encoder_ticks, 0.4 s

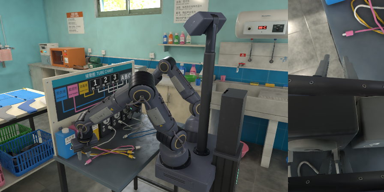R joints -31 47 -38 99 23 15 -18, 591 -180 60, 48 1 -88, 2 -100 0, 17. L joints 70 16 41 106 -16 40 -49, 417 426 116, 32 -13 -94, -39 -92 0, 30. Torso joints 515. Base. Camera -293 976 691, 52 -80 -31, -84 -54 -1
1701,2580,1613,3170,2308,2214,1840,17,2850,2231,2517,3251,1871,2508,1496,30,515,0,0,2048

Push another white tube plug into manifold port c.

1695,2577,1608,3173,2307,2220,1844,32,2849,2232,2517,3251,1870,2508,1497,30,515,0,0,2048
